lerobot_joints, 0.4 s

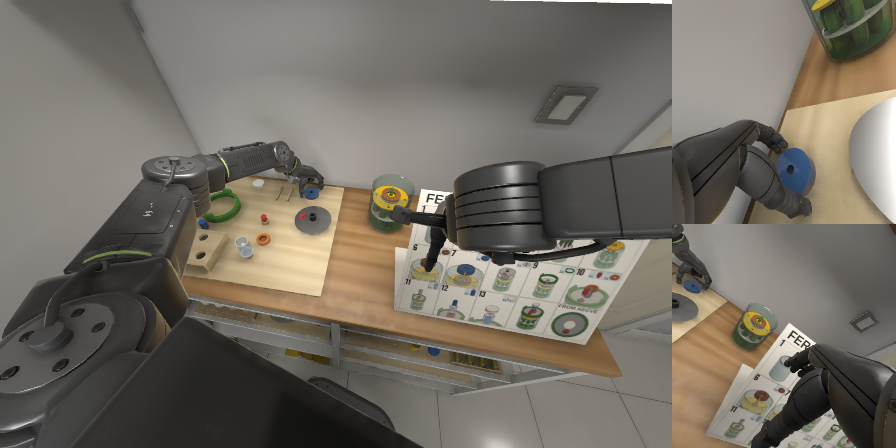R joints 135 23 -116 133 -100 68 -70, 402 -29 1106, 0 0 -100, 100 0 0, 81, tips 13 -10 103, 18 89 104, 3 90 105, -11 90 102, -24 88 86. L joints 77 47 -97 52 117 -39 -39, 651 364 888, 0 0 -100, -87 50 0, 65, tips 13 0 105, 20 -77 106, 6 -78 106, -8 -34 56, -18 -33 50. Torso joints 755. Base. Head 24 49. Camera 125 33 1422, 59 26 -76, 41 -91 0
{"right_j1.pos": 135.2, "right_j2.pos": 22.5, "right_j3.pos": -116.2, "right_j4.pos": 132.6, "right_j5.pos": -100.4, "right_j6.pos": 68.0, "right_j7.pos": -69.7, "right_grip.pos": 100, "right_thumb_x.pos": 12.5, "right_thumb_y.pos": -10.4, "right_thumb_z.pos": 103.3, "right_index_x.pos": 17.7, "right_index_y.pos": 89.0, "right_index_z.pos": 104.3, "right_middle_x.pos": 3.3, "right_middle_y.pos": 89.6, "right_middle_z.pos": 105.3, "right_ring_x.pos": -10.5, "right_ring_y.pos": 89.9, "right_ring_z.pos": 102.2, "right_little_x.pos": -23.7, "right_little_y.pos": 87.9, "right_little_z.pos": 85.7, "left_j1.pos": 76.9, "left_j2.pos": 47.4, "left_j3.pos": -97.5, "left_j4.pos": 52.2, "left_j5.pos": 117.3, "left_j6.pos": -38.9, "left_j7.pos": -39.5, "left_grip.pos": 81, "left_thumb_x.pos": 12.8, "left_thumb_y.pos": 0.2, "left_thumb_z.pos": 104.9, "left_index_x.pos": 19.6, "left_index_y.pos": -77.5, "left_index_z.pos": 105.6, "left_middle_x.pos": 5.6, "left_middle_y.pos": -77.8, "left_middle_z.pos": 105.7, "left_ring_x.pos": -8.5, "left_ring_y.pos": -34.0, "left_ring_z.pos": 55.5, "left_little_x.pos": -17.5, "left_little_y.pos": -32.9, "left_little_z.pos": 49.7, "t1.pos": 755.3, "forward.pos": 0.0, "left.pos": 0.0, "turn_left.pos": 0.0, "pan.pos": 24.0, "tilt.pos": 49.3}

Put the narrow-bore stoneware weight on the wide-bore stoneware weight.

{"right_j1.pos": 135.2, "right_j2.pos": 22.5, "right_j3.pos": -116.2, "right_j4.pos": 132.6, "right_j5.pos": -100.4, "right_j6.pos": 68.0, "right_j7.pos": -69.6, "right_grip.pos": 100, "right_thumb_x.pos": 12.5, "right_thumb_y.pos": -10.3, "right_thumb_z.pos": 103.3, "right_index_x.pos": 17.8, "right_index_y.pos": 89.0, "right_index_z.pos": 104.3, "right_middle_x.pos": 3.3, "right_middle_y.pos": 89.6, "right_middle_z.pos": 105.3, "right_ring_x.pos": -10.6, "right_ring_y.pos": 89.9, "right_ring_z.pos": 102.2, "right_little_x.pos": -23.7, "right_little_y.pos": 87.8, "right_little_z.pos": 85.8, "left_j1.pos": 76.1, "left_j2.pos": 47.1, "left_j3.pos": -97.2, "left_j4.pos": 51.7, "left_j5.pos": 117.4, "left_j6.pos": -38.5, "left_j7.pos": -40.0, "left_grip.pos": 68, "left_thumb_x.pos": 12.8, "left_thumb_y.pos": -3.9, "left_thumb_z.pos": 104.9, "left_index_x.pos": 19.6, "left_index_y.pos": -71.3, "left_index_z.pos": 105.6, "left_middle_x.pos": 5.6, "left_middle_y.pos": -70.7, "left_middle_z.pos": 105.7, "left_ring_x.pos": -8.5, "left_ring_y.pos": -34.0, "left_ring_z.pos": 55.1, "left_little_x.pos": -17.3, "left_little_y.pos": -32.9, "left_little_z.pos": 49.7, "t1.pos": 755.3, "forward.pos": 0.0, "left.pos": 0.1, "turn_left.pos": 0.0, "pan.pos": 24.1, "tilt.pos": 49.3}
